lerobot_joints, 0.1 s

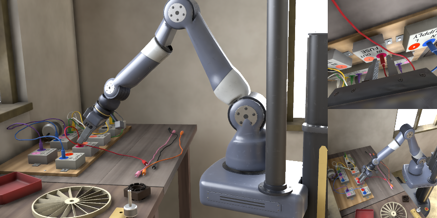R joints -9 38 92 23 13 -29, 625 111 70, 59 18 -79, -29 96 0, 24. Torso joints 428. Base. Camera -314 1203 458, 48 -86 -20, -88 -48 -4
{"j1.pos": -9.1, "j2.pos": 38.3, "j3.pos": 92.1, "j4.pos": 23.3, "j5.pos": 12.8, "j6.pos": -29.0, "grip.pos": 22, "t1.pos": 428.3, "forward.pos": 0.0, "left.pos": 0.0, "turn_left.pos": 0.0}

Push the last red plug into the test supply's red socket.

{"j1.pos": -8.8, "j2.pos": 35.2, "j3.pos": 92.7, "j4.pos": 18.5, "j5.pos": 16.9, "j6.pos": -22.9, "grip.pos": 22, "t1.pos": 428.3, "forward.pos": -0.1, "left.pos": 0.0, "turn_left.pos": 0.0}
